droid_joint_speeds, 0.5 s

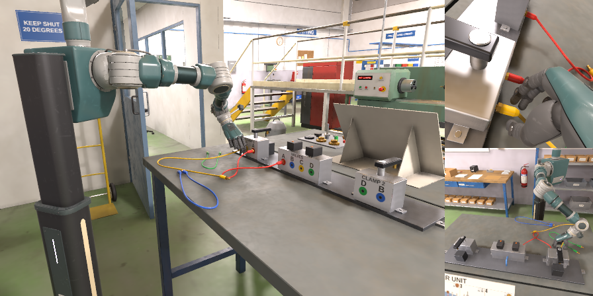R joints 85 37 -117 63 -101 89 -7, 593 -369 51, 25 -14 -96, -73 -68 -10, 22, tips 15 29 124, 24 66 125, 6 65 125, -10 41 65, -21 39 59. Torso joints 805. Base. Camera -683 -755 415, 90 34 -26, 34 -94 -2

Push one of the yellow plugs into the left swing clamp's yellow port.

[0.00, 0.01, -0.01, 0.03, -0.04, -0.03, -0.01, 0.92, 0.003, 0.013, -0.002, -0.001, -0.012, -0.002, 0.000, -0.011, -0.002, 0.000, 0.000, 0.000, -0.001, 0.000, -0.002, 0.000, 0.000, 0.000, 0.000]
